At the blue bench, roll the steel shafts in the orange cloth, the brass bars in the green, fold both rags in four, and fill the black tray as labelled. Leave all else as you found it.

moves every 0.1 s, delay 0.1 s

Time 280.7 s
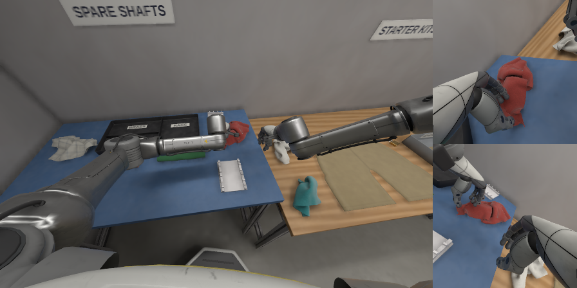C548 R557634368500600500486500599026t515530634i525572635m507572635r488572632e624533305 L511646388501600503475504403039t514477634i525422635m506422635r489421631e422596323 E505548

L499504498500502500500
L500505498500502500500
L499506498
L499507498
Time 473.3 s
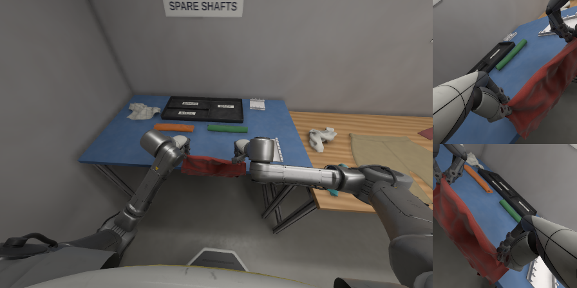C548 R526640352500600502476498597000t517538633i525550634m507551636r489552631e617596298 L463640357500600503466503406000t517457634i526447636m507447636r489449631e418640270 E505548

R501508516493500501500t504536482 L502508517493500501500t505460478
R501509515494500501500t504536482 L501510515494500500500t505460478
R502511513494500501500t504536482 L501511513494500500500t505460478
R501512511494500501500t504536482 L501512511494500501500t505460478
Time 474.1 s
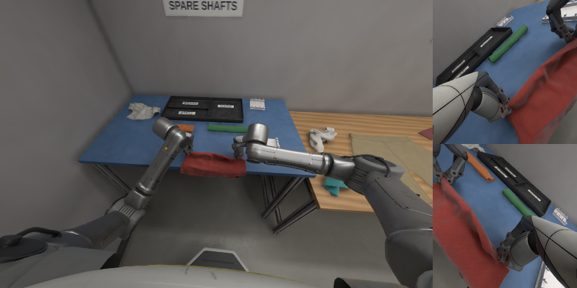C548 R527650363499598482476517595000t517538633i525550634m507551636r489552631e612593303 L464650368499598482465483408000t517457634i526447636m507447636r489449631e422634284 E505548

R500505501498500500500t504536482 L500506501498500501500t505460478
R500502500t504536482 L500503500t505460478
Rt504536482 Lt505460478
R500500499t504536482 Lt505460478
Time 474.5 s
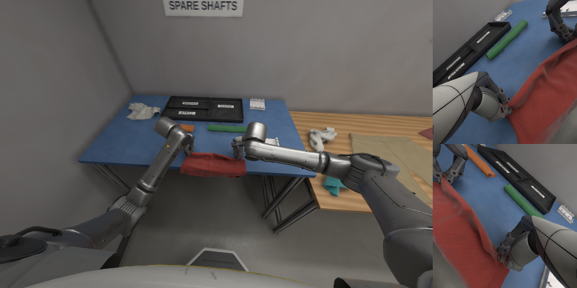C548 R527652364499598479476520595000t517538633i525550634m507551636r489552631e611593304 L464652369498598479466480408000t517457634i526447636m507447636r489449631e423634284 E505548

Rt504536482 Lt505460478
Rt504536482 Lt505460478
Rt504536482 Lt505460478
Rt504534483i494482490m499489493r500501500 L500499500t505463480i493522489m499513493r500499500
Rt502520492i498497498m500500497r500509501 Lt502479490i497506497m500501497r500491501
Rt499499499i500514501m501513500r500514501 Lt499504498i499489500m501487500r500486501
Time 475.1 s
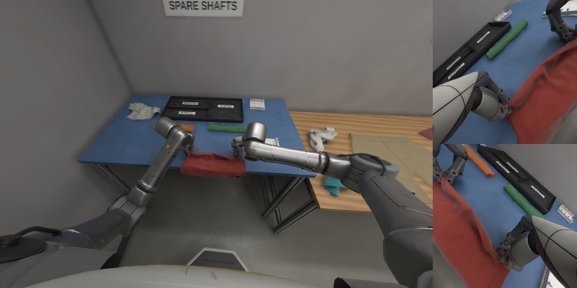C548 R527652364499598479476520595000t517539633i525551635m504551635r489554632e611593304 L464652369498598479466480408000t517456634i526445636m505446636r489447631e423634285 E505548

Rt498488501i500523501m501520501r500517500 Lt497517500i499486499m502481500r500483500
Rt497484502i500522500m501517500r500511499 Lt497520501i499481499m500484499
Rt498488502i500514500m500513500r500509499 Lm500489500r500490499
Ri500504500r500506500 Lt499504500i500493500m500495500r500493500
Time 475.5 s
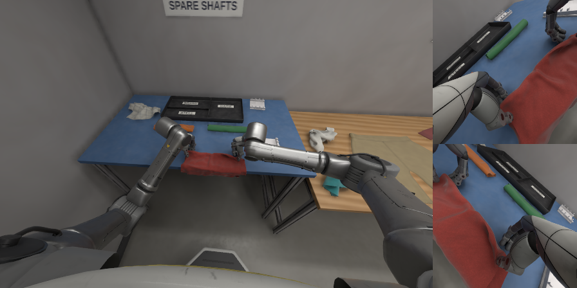C548 R527652364499598479476520595030t515527634i525575635m506572635r489571631e611593304 L464652369498598479466480408031t515474634i525426635m506427635r489429631e423634284 E505548

Rm500503500
Rt500501500i500499500r500502500 Li500501500
R500499500t500501500 L501499500
R500499501 L501499501
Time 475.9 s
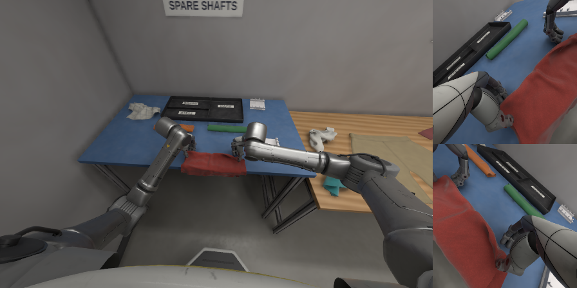C548 R527652364499598479476520595032t515527634i525575635m506575635r489575631e611593304 L464652369498598479466480408032t515474634i525425635m507425635r489425631e423634285 E505548

L501499502
R499499500
R499499500 L501499501
R500499501 L501499501
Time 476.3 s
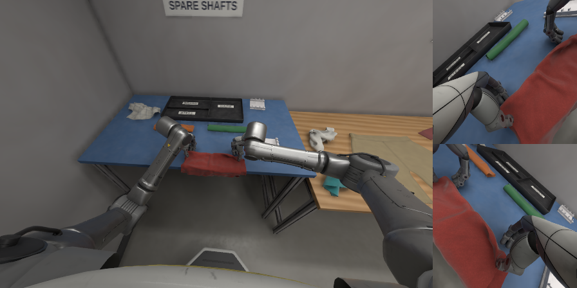C548 R527652365499598479476520595032t515527634i525575635m506575635r489575631e610593304 L464652370498598479466480408032t515474634i525425635m507425635r489425631e423634285 E505548

L500499502
R500498500 L500499502
R499498500501500500500 L500499503501500500500
R499496499502500500500 L501499504503500499500
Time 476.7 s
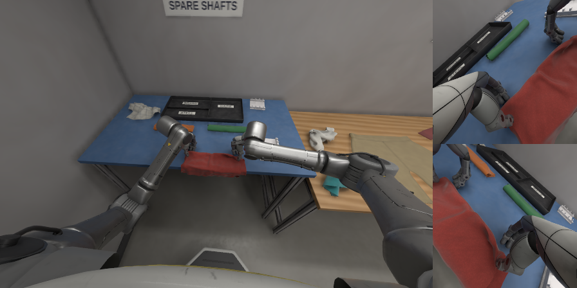C548 R527652366499598480476519595032t515527634i525575635m506575635r489575631e610593304 L465652371498598480466480408032t515474634i525425635m507425635r489425631e423633286 E505548

R500495498504500500500 L500499505504500499500
R501493497506501500500 L500499506505500500500
R501492497507500500500 L500499508506500500500
R501492496507500499500e504499497 L500498508507500499500
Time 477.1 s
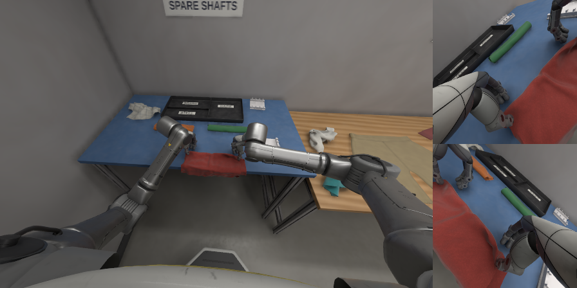C548 R527649365499599487476512596032t515527634i525575635m506575635r489575631e612594303 L465652375499599486465487407032t515474634i525425635m507425635r489425631e423634286 E505548

R501492495507500499500 L500496508507501499500
R501491494509500499500 L500492506506503499500
R501491491511500499500 L500487504505506499500
R501490489512500499500 L500482503505508499500
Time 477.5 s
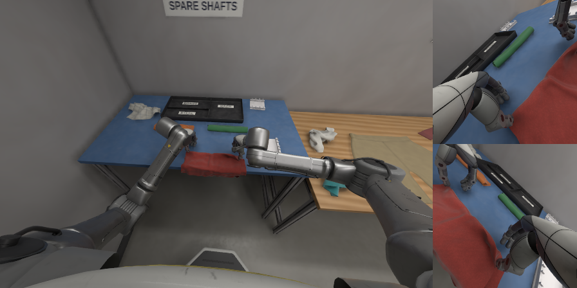C548 R528647364500600497476502597032t515527634i525575635m506575635r489575631e614594301 L465650378499600494463494407032t515474634i525425635m507425635r489425631e422634285 E505548

R500489488513500499500 L500481503504508499500
R501491489511500499500 L500483502503507500500
R501494491508500499500 L500487501502505500500
R501496495505500499500 L500492501502503500500
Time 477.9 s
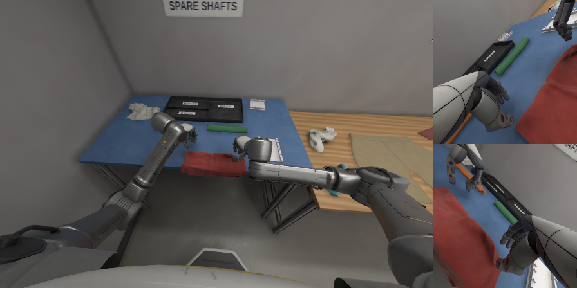C548 R528643361501599514476487596032t515527634i525575635m506575635r489575631e616598296 L465643380499600499453499412032t515474634i525425635m507425635r489425631e419631288 E505548

R500498497
R500499498501500500500
L500499499
R500499499
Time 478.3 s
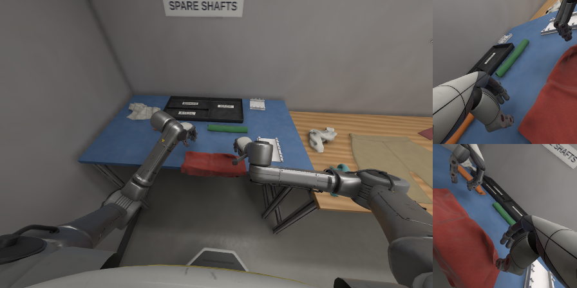C548 R528642360501598517476484596032t515527634i525575635m506575635r489575631e617600294 L465642380500600500451500413032t515474634i525425635m507425635r489425631e418631288 E505548

R499500499
R498501498502501501500
R497504497505503502500
R496508495509506504500
R495511493511507505500e493525484
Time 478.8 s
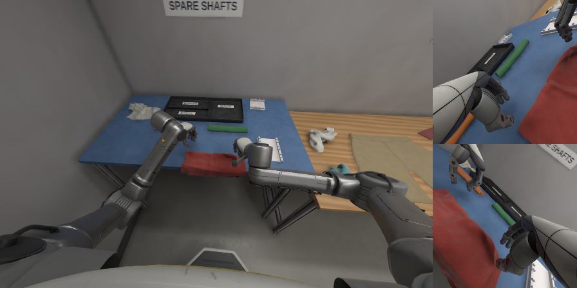C548 R527643360500598522479479595032t515527634i525575635m506575635r489575631e616605291 L465642380500600500451500413032t515474634i525425635m507425635r489425631e418631288 E505548

R495513493512507504500
R495513495510506503500
R496513498506503502500
R499511502503501501500
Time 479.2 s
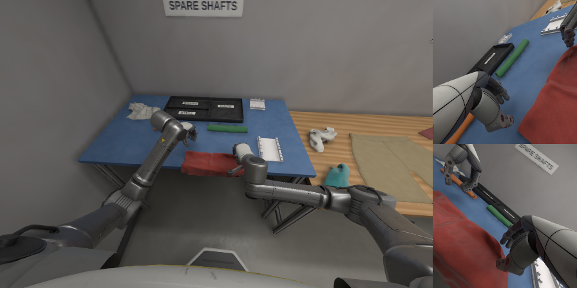C548 R525648358497593535490464593032t515527634i525575635m506575635r489575631e613613285 L465642380500600500451500413032t515474634i525425635m507425635r489425631e418631289 E505548

R501507506
R502504510
R502501513
R503500515
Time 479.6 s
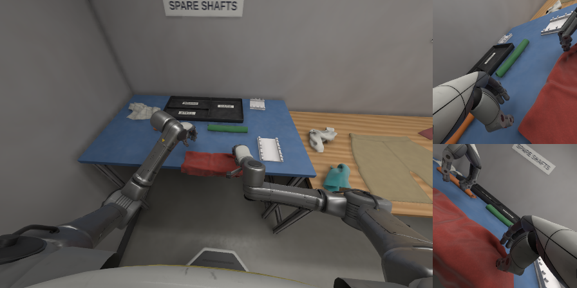C548 R525651361496593537490463592032t515527634i525575635m506575635r489575631e612614285 L465642380500600500451500413032t515474634i525425635m507425635r489425631e418631289 E505548

R503500516e498494508
R503500516e498494508
R503500516e498495508
R503500515e498496507
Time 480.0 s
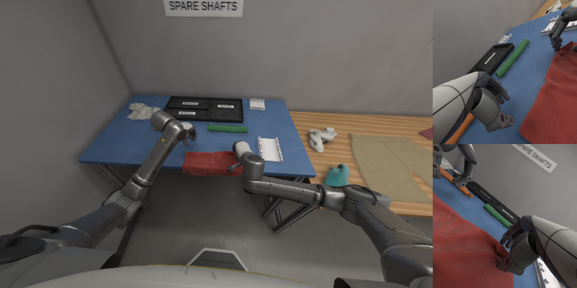C548 R527651368497593537490463592032t515527634i525575635m506575635r489575631e611611289 L465642380500600500451500413032t515474634i525425635m507425635r489425631e418631289 E505548

R504500515e498496506
R504500515t500499500e498496506
R504500515e498496506
R504500515e497496506
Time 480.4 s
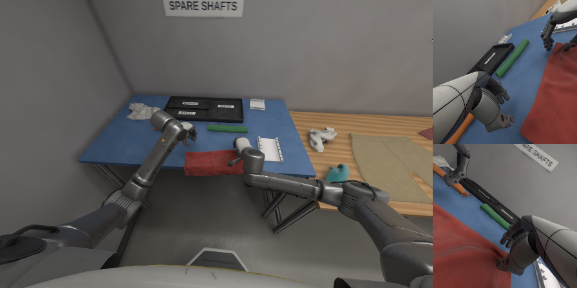C548 R528651374497593537490463592032t515527634i525575635m506575635r489575631e611610291 L465642380500600500451500413032t515474634i525425635m507425635r489425631e418631289 E505548

R505500516e497496506
R505499515e497496506
R504497514e498495507
R503493511e499494507
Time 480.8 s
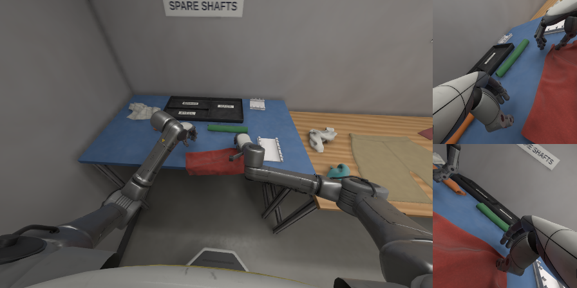C548 R529651381497593536490463593032t515526634i525575635m506575635r489575631e610608294 L465642380500600500451500413032t515474634i525425635m507425635r489425631e418631289 E505548

R503488509e500492507
R502485506e501492506
R501487504e500494505
R501492502e500496504
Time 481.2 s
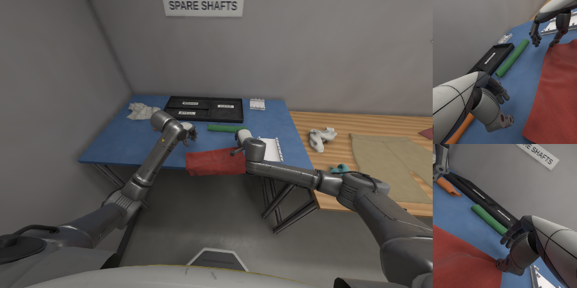C548 R530647385496593537490463592032t515526634i525575635m506575635r489575631e610605296 L465642380500600500451500413032t515474634i525425635m507425635r489425631e418631288 E505548

Re499498502
R500498499
hold
hold
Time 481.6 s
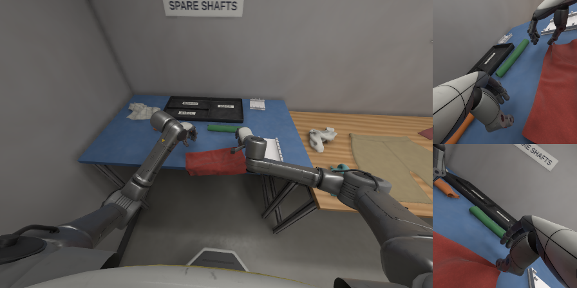C548 R531646386497593537490463592032t515526634i525575635m506575635r489575631e610604296 L465642380500600500451500413032t515474634i525425635m507425635r489425631e418631288 E505548

R500499496
R500499493
R501500487
R502500482499500500500
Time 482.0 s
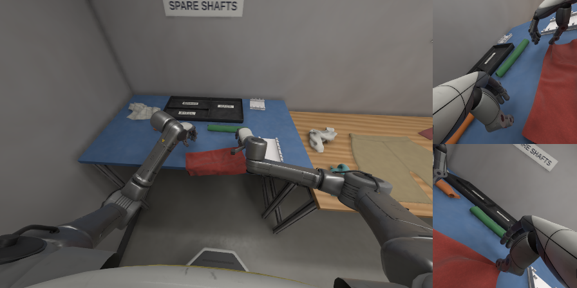C548 R531645383496593537490463592032t515526634i525575635m506575635r489575631e611605295 L465642380500600500451500413032t515474634i525425635m507425635r489425631e418631288 E505548

R503500476499499500500e510500491
R503499473e512499490
R503500471499499500500
R503501470498499500500
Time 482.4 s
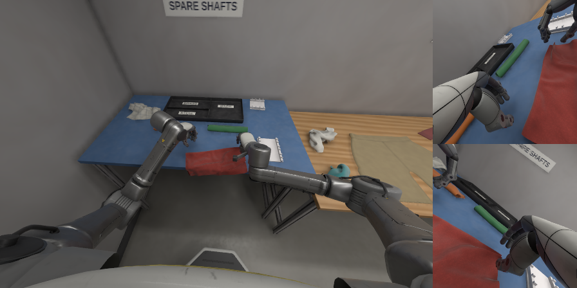C548 R532646373496593536489464593032t515526634i525575635m506575635r489575631e616606290 L465642380500600500451500413032t515474634i525425635m507425635r489425631e418631288 E505548

R502500474498498500500
R502500478
R501500485
R501500490
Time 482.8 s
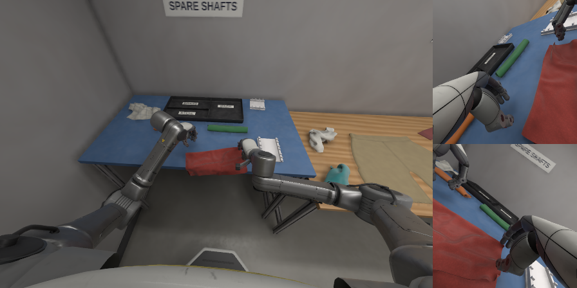C548 R533646364495594534487465593032t515526634i525575635m506575635r489575631e619607286 L465642380500600500451500413032t515474634i525425635m507425635r489425631e418631288 E505548

hold
hold
hold
R499502498
R500505497
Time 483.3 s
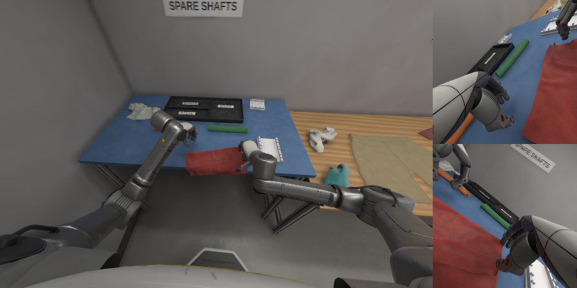C548 R533646363495594534487466593032t515526634i525575635m506575635r489575631e620607285 L465642380500600500451500413032t515474634i525425635m507425635r489425631e418631288 E505548

R500509497e500501500
R500510496e500502499
R500510495
R500508493
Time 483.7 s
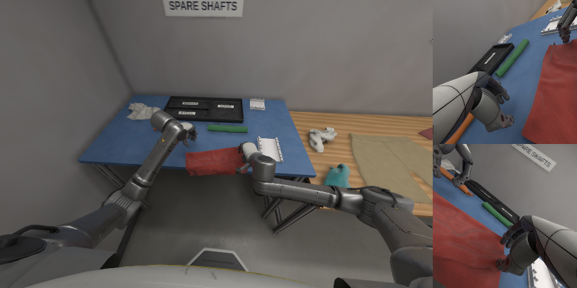C548 R533650362495594534487466593032t515526634i525575635m506575635r489575631e619608284 L465642380500600500451500413032t515474634i525425635m507425635r489425631e418631288 E505548

R500504491
R500502489t500499500
R500501488
R500500488t499496501
